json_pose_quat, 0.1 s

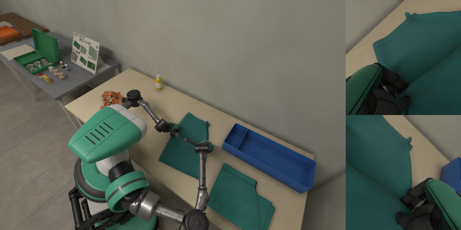R 591 -146 818, -1 0 -100, 88 47 -1, 2, tips 18 44 121, 22 61 125, 5 61 125, -13 56 122, -28 57 109. L 501 49 819, -1 -1 -100, -94 -34 1, 0, tips 18 -47 121, 23 -61 126, 4 -61 125, -12 -54 122, -28 -55 110. Base. Camera 134 -513 1761, 36 57 -74, 85 -52 1
{"right": {"position": [0.591, -0.146, 0.818], "rotation": [0.003, -0.514, -0.858, 0.004], "gripper": 0.002, "thumb": [0.018, 0.044, 0.121], "index": [0.022, 0.061, 0.125], "middle": [0.005, 0.061, 0.125], "ring": [-0.013, 0.056, 0.122], "little": [-0.028, 0.057, 0.109]}, "left": {"position": [0.501, 0.049, 0.819], "rotation": [0.008, 0.818, -0.575, 0.000], "gripper": 0.000, "thumb": [0.018, -0.047, 0.121], "index": [0.023, -0.061, 0.126], "middle": [0.004, -0.061, 0.125], "ring": [-0.012, -0.054, 0.122], "little": [-0.028, -0.055, 0.110]}, "base": [0.000, 0.000, 0.000]}

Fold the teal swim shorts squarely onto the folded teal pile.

{"right": {"position": [0.591, -0.146, 0.826], "rotation": [0.005, -0.514, -0.858, 0.007], "gripper": 0.000, "thumb": [0.021, 0.077, 0.100], "index": [0.020, 0.037, 0.115], "middle": [0.005, 0.049, 0.120], "ring": [-0.012, 0.055, 0.121]}, "left": {"position": [0.501, 0.050, 0.827], "rotation": [0.010, 0.819, -0.574, -0.005], "thumb": [0.021, -0.078, 0.101], "index": [0.020, -0.036, 0.114], "middle": [0.005, -0.047, 0.119], "ring": [-0.012, -0.053, 0.122]}}
